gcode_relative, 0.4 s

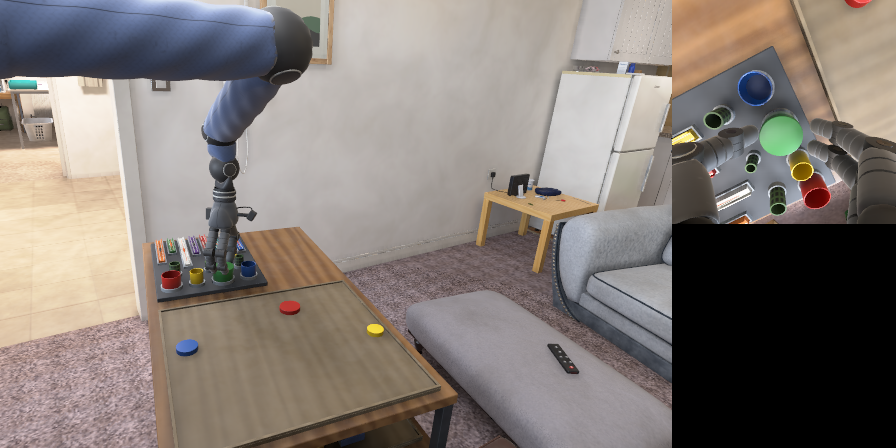R 774 -138 70, -9 -4 -100, -91 -40 9, 63, tips 0 -43 170, 15 42 172, -15 42 171. Base. Camera -41 -923 616, 82 45 -35, 49 -87 5

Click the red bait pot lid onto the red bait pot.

G91 G1 X-3.5 Y-78.8 Z13.5 A1.0 B-2.0 C0.1 S55.0
M100 (thumb) 0.0 2.5 -4.7
M100 (index) 0.0 -3.7 -7.1
M100 (middle) 0.0 -3.7 -6.0
